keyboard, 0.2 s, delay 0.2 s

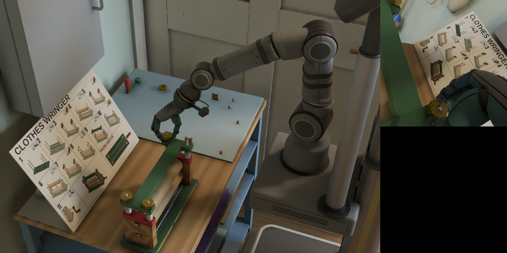R -75 1060 1203, 0 100 0, -99 0 -13, 22, tips 13 22 104, 18 58 106, 3 56 106. Base. Camera 1249, -1 65 76, 100 1 0

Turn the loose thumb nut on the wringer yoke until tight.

> r1 e17 x15
